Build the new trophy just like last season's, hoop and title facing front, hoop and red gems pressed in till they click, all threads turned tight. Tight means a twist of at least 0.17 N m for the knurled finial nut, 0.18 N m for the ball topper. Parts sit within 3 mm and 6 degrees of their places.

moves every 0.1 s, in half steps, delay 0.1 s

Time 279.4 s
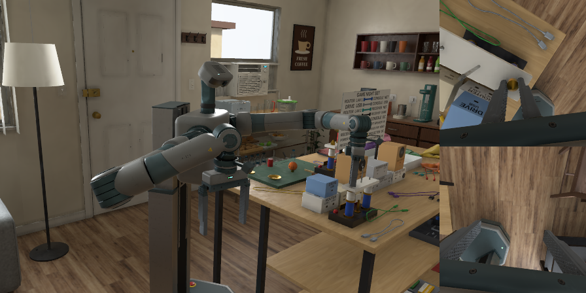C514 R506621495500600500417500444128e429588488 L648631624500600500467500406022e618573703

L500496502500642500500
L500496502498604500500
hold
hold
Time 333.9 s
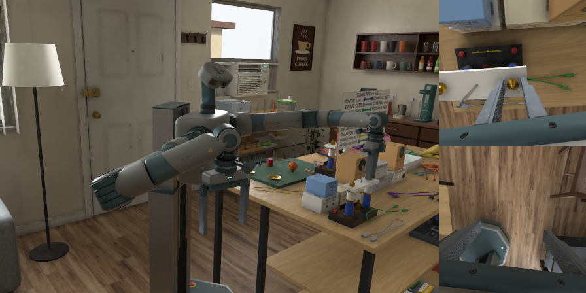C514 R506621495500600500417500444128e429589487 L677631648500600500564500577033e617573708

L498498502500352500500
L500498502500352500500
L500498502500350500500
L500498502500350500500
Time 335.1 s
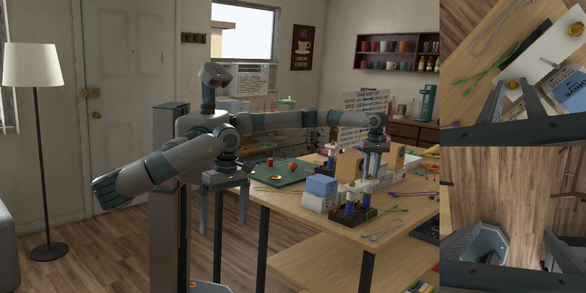C514 R506621495500600500417500444128e429589488 L677631648500600500402500482033e617572708

L497498504500522500500
L497498504500582500500
L498498502500622500500
L498498502500642500500
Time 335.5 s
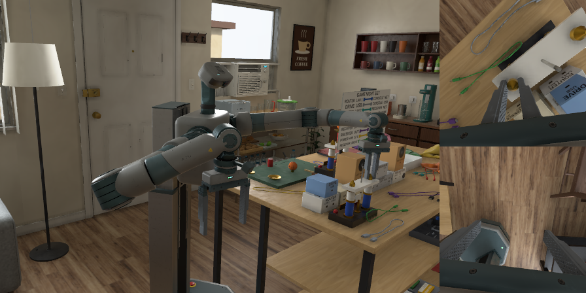C514 R506621495500600500417500444128e429589488 L677631648500600500401500485022e617571709

L500498502500648500492
L500498502500650500500
L500498502500650500500
L500498502500650500500
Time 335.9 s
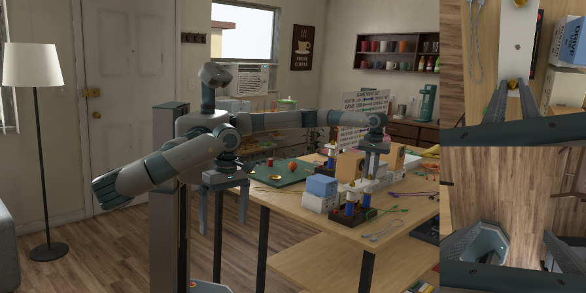C514 R506621495500600500417500444128e429589488 L677631648500600500427500568022e617572709

L500498502500650500500
L500498502500650500500
L500498502500652500500
L500498502500652500500
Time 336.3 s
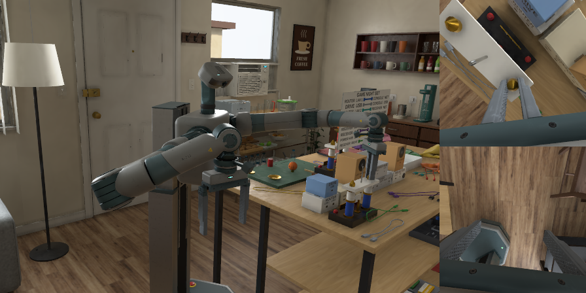C514 R506621495500600500417500444128e429589488 L677631648500600500501500600022e617573708

L500498502500650500500
L500498502500650500500
L500498502500650500500
L500498502500652500500
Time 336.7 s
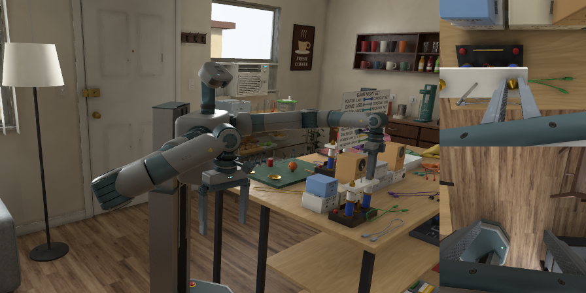C514 R506621495500600500417500444128e429589488 L677631648500600500574500567022e617573708

L500496502498652500500
L498496502498650500500
L498496502498650500500
L498496502500650500500
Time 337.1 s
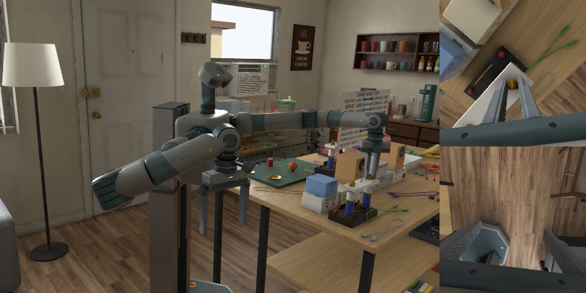C514 R506621495500600500417500444128e429589488 L677631648500600500599500490022e617574708

L498496502500652500500
L498496502500652500500
L498496502500650500500
L498496502500650500500
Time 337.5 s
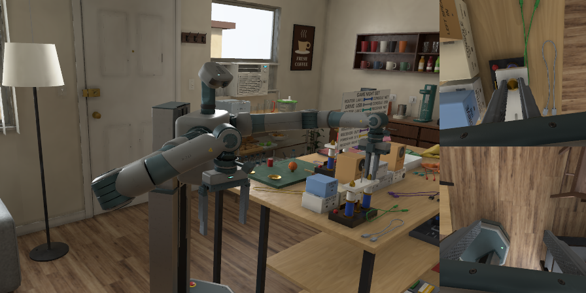C514 R506621495500600500417500444128e429589488 L677631648500600500559500419022e617574708

L498496502500650500500
L498496502500644500500
L498496502500606500500
hold
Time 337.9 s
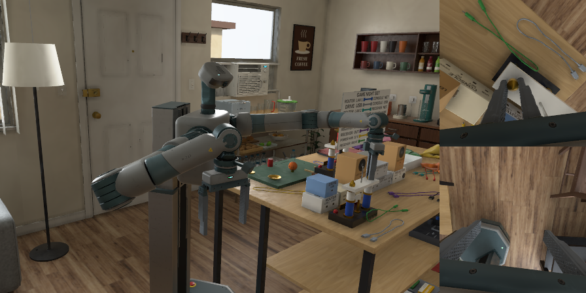C514 R506621495500600500417500444128e429589488 L677631648500600500492500400022e618574708

hold
hold
hold
hold
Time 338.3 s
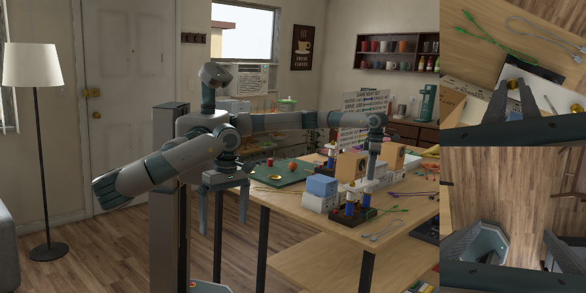C514 R506621495500600500417500444128e429589488 L677631648500600500467500405022e618574708

L498496502500502500516
hold
L497498504500502500500
L499500504
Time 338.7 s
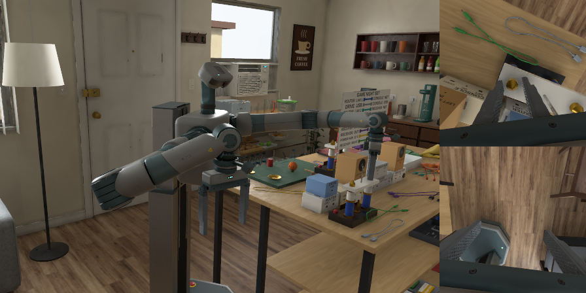C514 R506621495500600500417500444128e429589488 L677630648500600500466500406038e618574708

L499498504
L499486504
L495472505
L479458522498496500500
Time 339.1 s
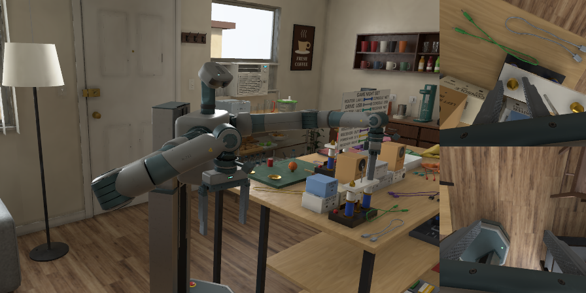C514 R506621495500600500417500444128e429589488 L677630648500600500466500406038e618574708

L458454546500490500518
L430470581500484500500e482484609
L406492607500478500500
L388510624500474502500
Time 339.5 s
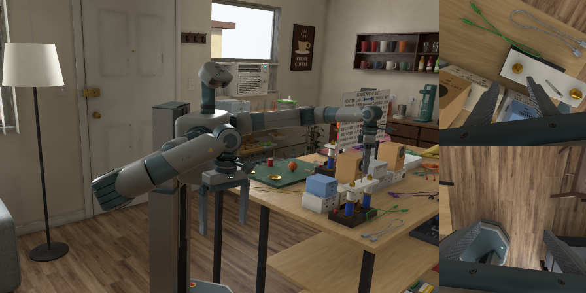C514 R506621495500600500417500444128e429589488 L670624656501600500471501404056e616571717

L381520632500472502500
L376524634499472504500
L376524636499472504500
L374524635499472504500
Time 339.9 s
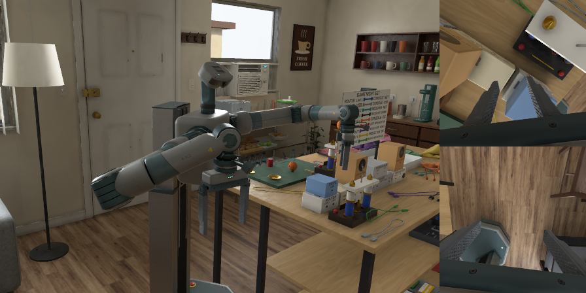C514 R506621495500600500417500444128e429589488 L652627676501600500486500401056e608573744

L376524636500470502500
L376526636500470502500
L376526636500470502500e383518631
L376524636501472504500e374514623
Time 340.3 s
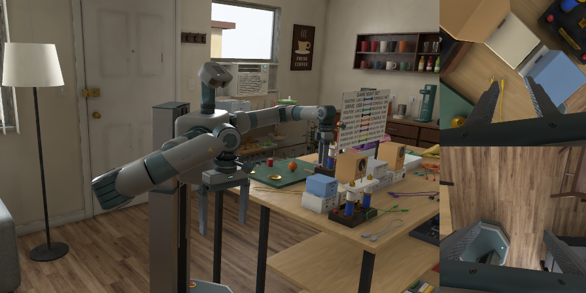C514 R506621495500600500417500444128e429589488 L633631697502600500502500400056e593577768

L374524633501472504500e363514617
L374524633499472504500
L376524634500470502500
L376524634500470502500
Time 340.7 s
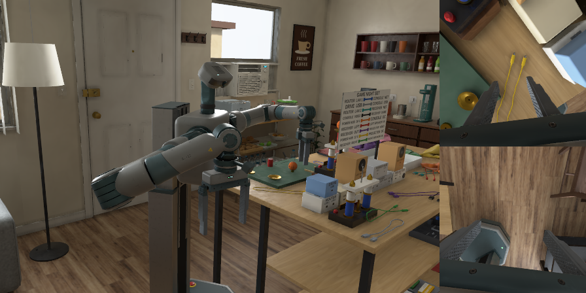C514 R506621495500600500417500444128e429589487 L614635718501600500517499402056e571579787

L376524634502470502500
L376524634502472502500
L376524634502472502500e297516552
Re498494500 L376524634502472502500e291522534
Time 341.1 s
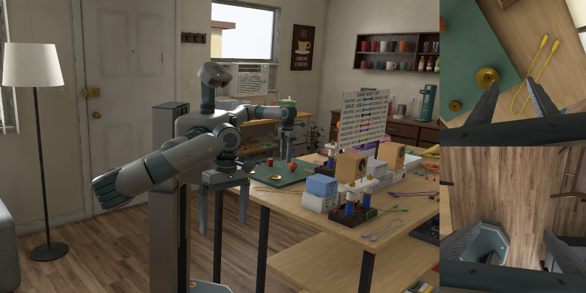C514 R506620495500600500417500444128e429589487 L594639739501600500533499406056e542582801

L377522632500472502500e288522519
L377522632500472502500e289518501
L377526630500472502500e293518485
L379532628502470500500e300518471
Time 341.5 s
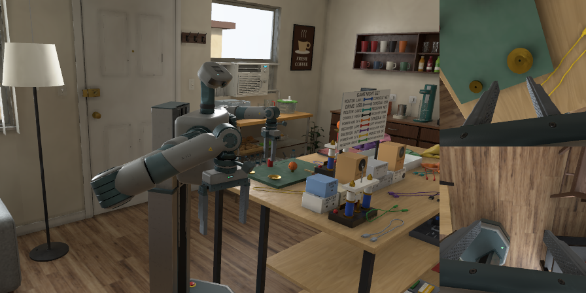C514 R506620496500600500417500444128e429588487 L575643761500600499547499412056e508586806

L387544622502470500500e322520461
L411568596502478500500e365524462
L437588567e412526470
L466584538502494500500
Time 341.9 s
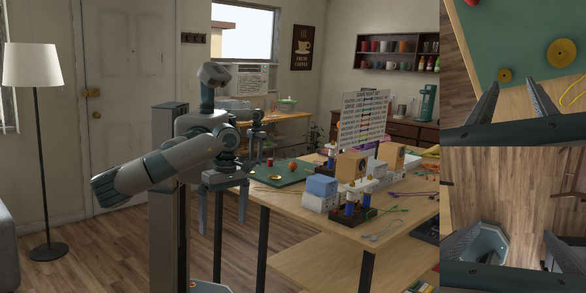C514 R505621495500600500417500444128e429588487 L558651779500600499560499420056e478589801

L484566519
L492540507
hold
hold
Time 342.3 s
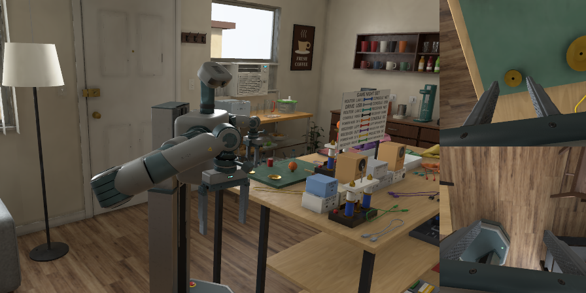C514 R506620496500600499417500444128e429588487 L555661782500600500561500421056e472592798

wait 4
L502500500
hold
hold
L502510500
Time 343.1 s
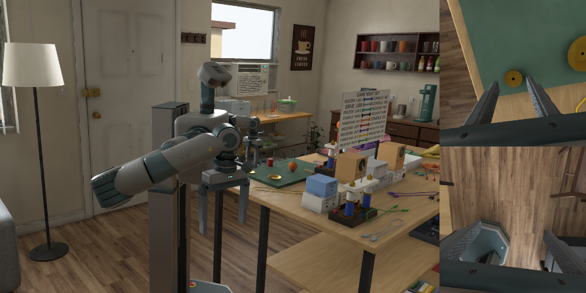C514 R506620495500600499417500444128e429588487 L555662782500600500561500421056e472592798

L502522500
L502540500
L500550500e506516499
L500546500
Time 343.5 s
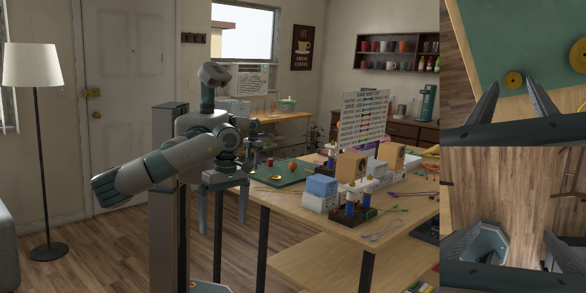C514 R506621495500600499417500444128e429588487 L555665782500600500561500421056e473592798

L500532500
L500518500500500500500
L500508500
hold
